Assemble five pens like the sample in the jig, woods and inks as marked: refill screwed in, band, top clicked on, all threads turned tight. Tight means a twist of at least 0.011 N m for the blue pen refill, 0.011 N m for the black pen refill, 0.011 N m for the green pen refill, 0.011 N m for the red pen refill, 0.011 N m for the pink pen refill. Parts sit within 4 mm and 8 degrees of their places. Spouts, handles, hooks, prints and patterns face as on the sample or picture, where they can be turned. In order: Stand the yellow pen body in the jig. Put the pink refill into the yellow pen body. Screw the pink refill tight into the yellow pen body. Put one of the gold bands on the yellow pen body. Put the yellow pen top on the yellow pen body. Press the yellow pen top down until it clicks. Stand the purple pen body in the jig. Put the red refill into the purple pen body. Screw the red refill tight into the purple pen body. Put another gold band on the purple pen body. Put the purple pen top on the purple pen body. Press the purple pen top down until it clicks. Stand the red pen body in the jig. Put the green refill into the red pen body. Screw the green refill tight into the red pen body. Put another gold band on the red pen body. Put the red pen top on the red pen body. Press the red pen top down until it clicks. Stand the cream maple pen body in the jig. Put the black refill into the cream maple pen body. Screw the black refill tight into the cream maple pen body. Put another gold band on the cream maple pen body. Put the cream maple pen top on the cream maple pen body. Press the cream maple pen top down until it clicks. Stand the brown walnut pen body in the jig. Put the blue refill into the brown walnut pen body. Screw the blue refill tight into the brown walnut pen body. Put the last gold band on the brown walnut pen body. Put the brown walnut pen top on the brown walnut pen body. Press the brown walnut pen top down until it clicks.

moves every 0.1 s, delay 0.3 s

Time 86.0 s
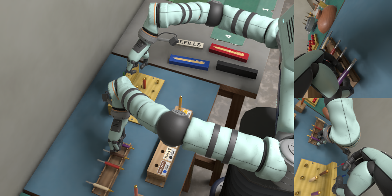C552 R494745467500600500422500437007t514525590i515554592m506536563e562732525 L480785419521598497535495593007t515475590i515447592m505464562e521711387

Lt500495500i501505500
Li501505500
L501499499i501506499
Lt500502500i500501499
Lt500500499i500502498m500500499
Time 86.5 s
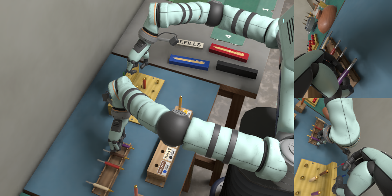C552 R494745467500600500422500437007t514525590i515554592m506536563e562732525 L480785419521598497535495593004t515473590i515449592m505464562e521711387

Lt500498498i500503498m500500497
hold
L501498499t500496498m500500497
Lm500500497
